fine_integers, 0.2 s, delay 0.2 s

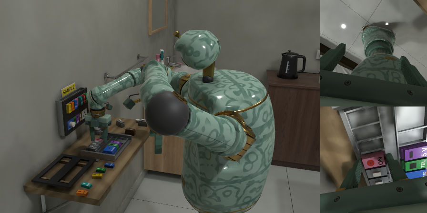R 472 -369 892, 0 0 -100, -91 41 0, 51. L 279 122 1112, 0 0 -100, 0 -100 0, 110. Base. Camera 409 1041 1567, -14 -93 -35, -99 15 2
47239,-36857,89201,-17092,26315,38,5078,27880,12178,111218,-31413,-5,18,11000,0,0,0

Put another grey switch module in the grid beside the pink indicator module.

47119,-36918,90349,-17094,26299,3,5074,27845,12178,111239,-31415,-5,4,11000,-7,-10,-1
